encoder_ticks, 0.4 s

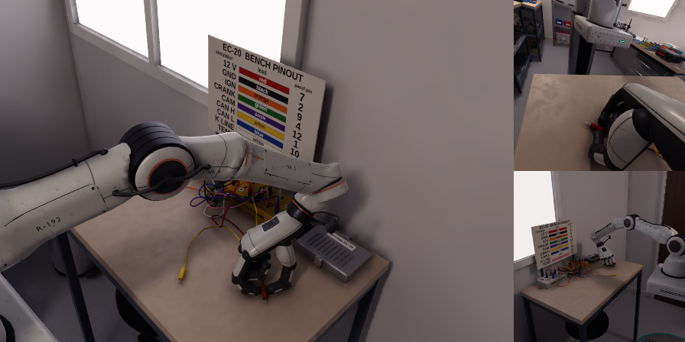R joints 17 70 50 -134 -127 75, 583 -201 -3, -21 -23 -95, -75 66 1, 4, tips 25 49 154, 26 87 156, 9 61 105, -14 57 94, -30 56 84. Torso joints 582. Base. Camera 57 -570 778, 65 51 -57, 65 -76 6
2246,2844,2612,525,607,2898,4,25,49,154,26,87,156,9,61,105,-14,57,94,-30,56,84,582,0,0,2048

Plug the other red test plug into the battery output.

2246,2846,2612,523,610,2897,0,28,73,143,30,64,144,9,61,97,-14,57,88,-29,57,78,582,0,0,2048
